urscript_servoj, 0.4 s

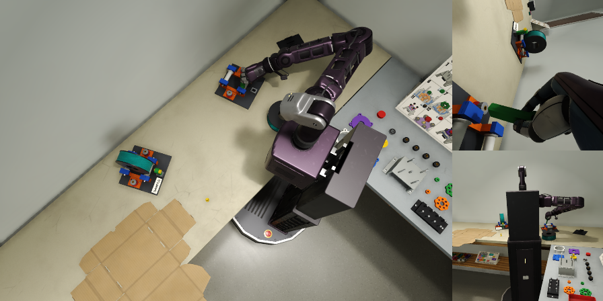R joints 96 101 -124 131 106 -11 -82, 373 -259 135, 63 2 -78, 25 94 22, 2, tips 14 28 104, 13 49 105, 5 37 56, -9 35 50, -18 34 45. Torso joints 691. Base. Camera 88 358 1305, 15 -25 -96, -86 -50 -1
servoj([1.6674, 1.7651, -2.1713, 2.2919, 1.8473, -0.1939, -1.4345])
rq_move(248)
set_thumb([0.014, 0.028, 0.104])
set_index([0.013, 0.049, 0.105])
set_middle([0.005, 0.037, 0.056])
set_ring([-0.009, 0.035, 0.050])
set_little([-0.018, 0.034, 0.045])
set_torso([0.691])
set_base([0.000, 0.000, 0.0000])

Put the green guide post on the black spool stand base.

servoj([1.9024, 1.9374, -2.4466, 2.2366, 2.0966, -0.3660, -2.1380])
rq_move(255)
set_thumb([0.014, 0.033, 0.103])
set_index([0.013, 0.044, 0.104])
set_ring([-0.009, 0.035, 0.049])
set_little([-0.017, 0.034, 0.045])
